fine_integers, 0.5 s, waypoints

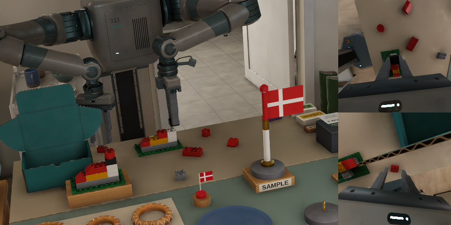R 436 -249 48, 0 -1 -100, -56 -83 1, 50. L 551 -11 103, 0 1 -100, 99 -13 0, 30. Base. Camera 2251 -619 832, -88 31 -36, 37 92 -10
43582,-24946,4771,29948,-9225,67,5043,55118,-1065,10335,-23620,-20635,-123,3042,0,0,0

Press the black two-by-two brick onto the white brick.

43588,-24913,4777,29951,-9227,69,5043,54243,-2417,9269,-23601,-20781,18,2061,-2,-3,1
